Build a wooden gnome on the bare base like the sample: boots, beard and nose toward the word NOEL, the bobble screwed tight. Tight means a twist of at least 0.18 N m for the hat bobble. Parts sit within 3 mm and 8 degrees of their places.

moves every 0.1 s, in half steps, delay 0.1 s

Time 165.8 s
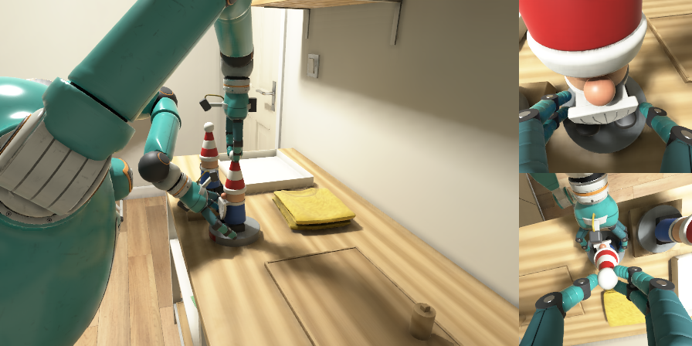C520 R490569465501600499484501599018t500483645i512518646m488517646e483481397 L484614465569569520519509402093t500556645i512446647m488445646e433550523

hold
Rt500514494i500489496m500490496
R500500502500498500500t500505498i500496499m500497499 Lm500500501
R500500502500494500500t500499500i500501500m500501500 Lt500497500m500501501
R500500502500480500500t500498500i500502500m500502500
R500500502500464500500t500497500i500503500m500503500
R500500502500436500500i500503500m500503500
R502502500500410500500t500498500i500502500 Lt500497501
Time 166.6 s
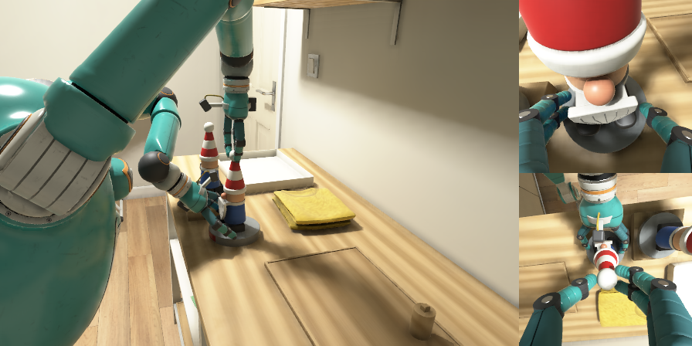C520 R490568466501600500470501595024t500480645i512521647m488520646e485482396 L484614465569569520519509402093t500556645i512446647m488445646e433550523

R504502500500400500500 Lm500501501
R504500502500398500500t500499500m500501500
R502500504500398498500t500499500 Lm500502501
R502502502500398498500t500499500
R500502502500398500500t500499500e520520495 Lt500496501
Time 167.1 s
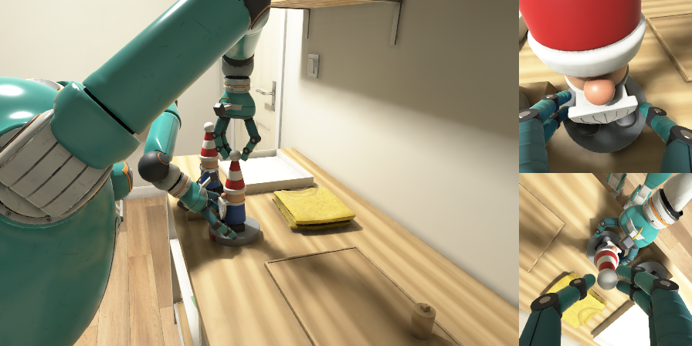C520 R490568466501600500406501534028t500477645i512523647m488522646e493488394 L484614465569569520519509402093t500556646i512446647m488445647e433550523

R500502502500398500500
R500500502500396500500 Lt500496500
R502500502500396500500m500501500
R502500502500398500500 Lm500503500
R500502502500398500500e514520501
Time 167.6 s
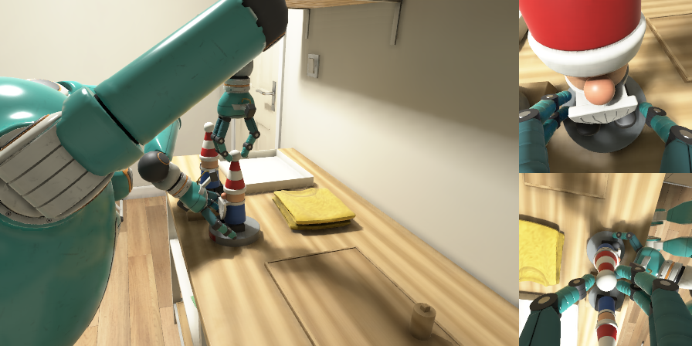C520 R490568466501600500419501441029t500477645i512523647m488522646e500495393 L484614465569569520519509402093t500555646i512446647m488445647e433550523

R500502502500396500500
R498500502500396500500
R500502502500398500500
R500502502500398500500 Lm500504501
R500502500500398500500e510518501
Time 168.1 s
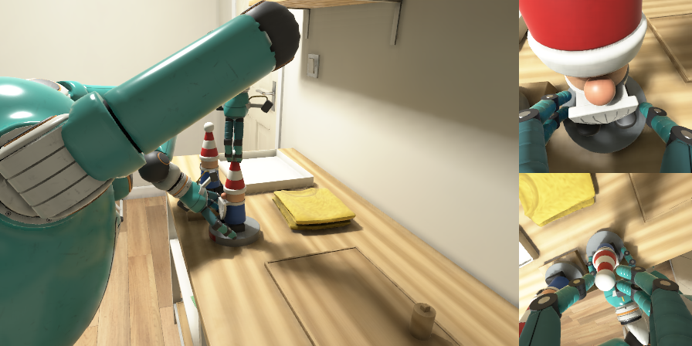C520 R490568466501600499503499400029t500477645i512523647m488523646e504502394 L484614465569569520519509402093t500556645i512446647m488445646e433550523

R498500500500396500500
R498500500500398500500
R500502500500398500500 Lt500495501
R500502500500396500500e508516499
R500500500500396500500 Lm500505502
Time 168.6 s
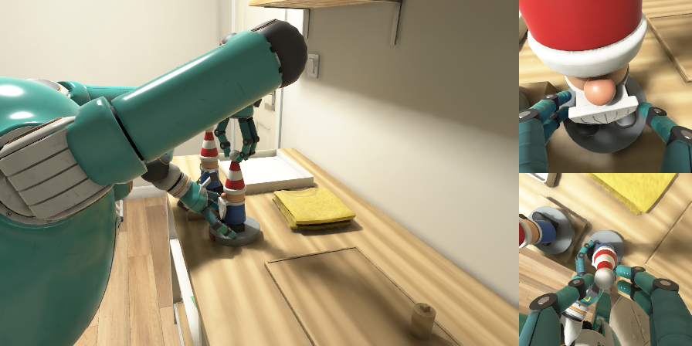C520 R489569466501600499584498446030t500476645i512523647m488523646e507508394 L484614465569569520519509402093t500556645i512446647m488445646e433550523

R500500500500396500500 Lt500495500
R502502500500398500500 Lm500505501
R502502500500398502500e506514500
R502502500500396502500
R502500500500396500500 Lm500506501
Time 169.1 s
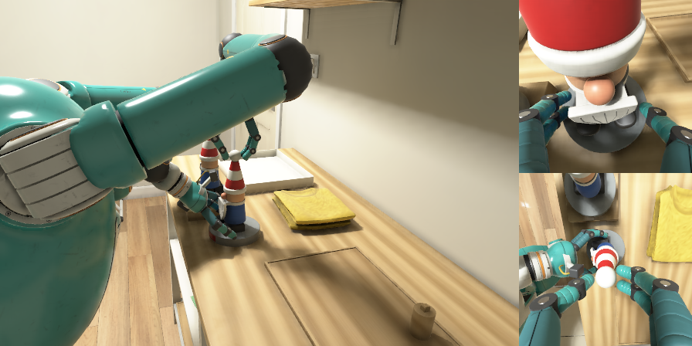C520 R489568466501600499592499539030t500476645i512523647m488523646e509512394 L484614465569569520519509402093t500555645i512446647m488445647e433550523

R502500502500400500500t500504500i500496500m500496500
R502502502500412500500t500505500i500495500m500495500
R502502500500432500500t500505500i500495500
R500500500500464500500t500505500i500500499m500495500
R500500500500496500500t500503499i500496499m500498500 Lt500494501
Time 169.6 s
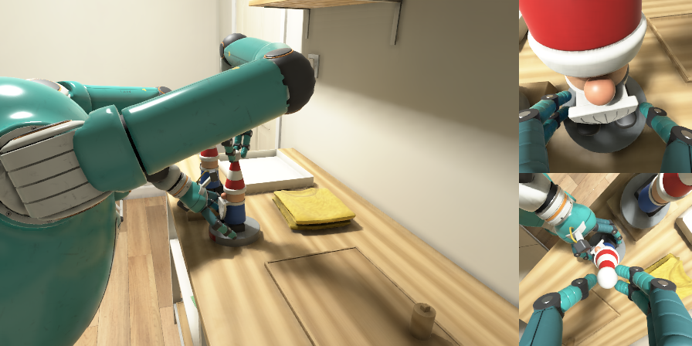C520 R490569466501600500531500595022t500481645i512521647m488519647e511517394 L484614465569569520519509402093t500556645i512446647m488445647e433550523

R500502500500528500500t500507497i500491497m500495498e496486500 Lm500506501
R500502502500556500500t500511495i500487496m500491496
R500500502500582500500t500511495m500490496
R500500502500600500500t500512495i500488496 Lm500507501
R500500502500608500500
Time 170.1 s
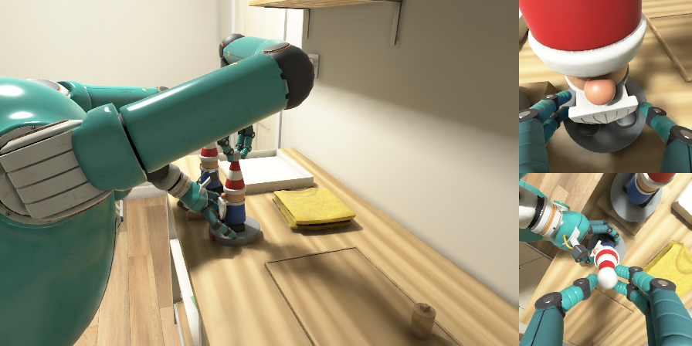C520 R489569466501600500561499579018t500483645i512520646m488517646e510514394 L484614465569569520519509402093t500556646i512446647m488445647e433550523

R502500502500610500500
R502500504500610500500t500513495i500488496
R504500504500610500500t500515494i500487496m500490497e490476499 Lt500493500
R504500502500610500500t500517492i500486495m500489496
R506500502500610500500t500519492i500485495
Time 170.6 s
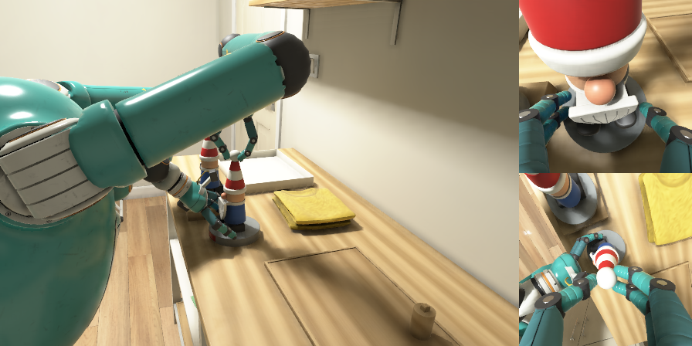C520 R489569466501600500599499489018t500482645i512519646m488516645e508510394 L484614465570569520519509402093t500556646i512446647m488445647e433550523

R506500502498610500500
R506500502498610500500t500519492i500486495 Lm500508501
R506500502500608500500e488474499
R508500501500610498500
R508500501498610498500
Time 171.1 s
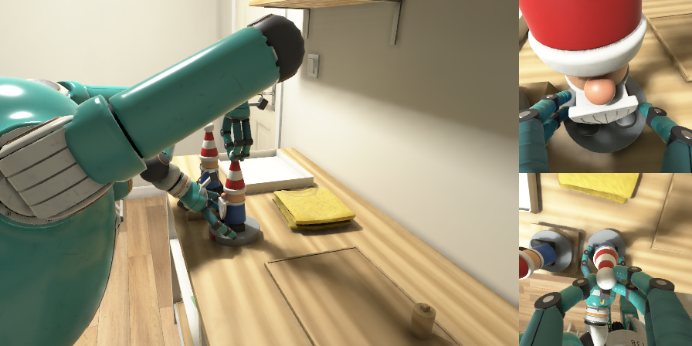C520 R489569467501600500542499409017t500482645i512518646m488515645e505504394 L484614465569569520519510402093t500556645i512446647m488445647e433550523

R508500499498610500500 Lt500492501
R508500499500610500500
R506500496500610500500e482470497
R506500496498608500500
R506500496498608500500
